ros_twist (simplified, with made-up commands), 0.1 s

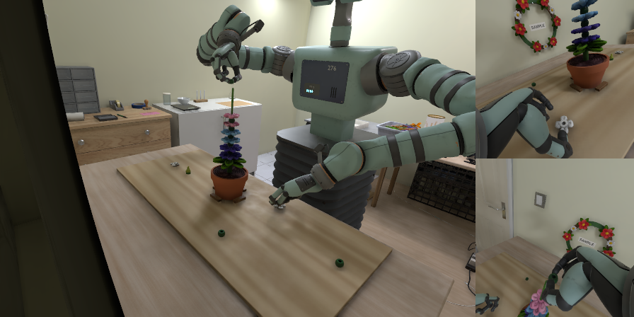R 509 25 1140, -6 49 -87, 99 14 1, 6, tips 15 26 91, 16 50 92, 5 38 54. L 437 175 853, -7 -50 -86, -99 14 0, 28, tips 13 -12 91, 13 -67 92, 5 -37 62. Camera 901 557 1207, -58 -72 -37, -79 61 5

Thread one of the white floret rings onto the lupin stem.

right_twist: {linear: {x: -0.003, y: 0.024, z: -0.013}, angular: {x: 0.00, y: 0.00, z: 0.00}}
right_gripper: {position: 0.000}
right_thumb: {thumb_x: 0.000, thumb_y: 0.000, thumb_z: 0.000}
right_index: {index_x: 0.000, index_y: 0.000, index_z: 0.000}
right_middle: {middle_x: 0.000, middle_y: 0.000, middle_z: 0.000}
left_twist: {linear: {x: -0.006, y: -0.023, z: -0.049}, angular: {x: -0.02, y: 0.02, z: 0.00}}
left_gripper: {position: 0.028}
left_thumb: {thumb_x: 0.000, thumb_y: 0.000, thumb_z: 0.000}
left_index: {index_x: 0.000, index_y: 0.000, index_z: 0.000}
left_middle: {middle_x: 0.000, middle_y: 0.000, middle_z: 0.000}
